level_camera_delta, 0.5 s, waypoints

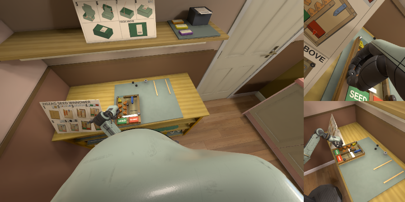R -314 796 372, 6 100 2, -5 -2 100, 16, tips 19 36 149, 31 71 149, 9 70 150, -13 52 68. Base. Head -20 57. Camera 876, 0 84 55, 100 0 0

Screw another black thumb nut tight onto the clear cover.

R500501500500538500485t500512497i499496499m499492497r500500500 B500500500
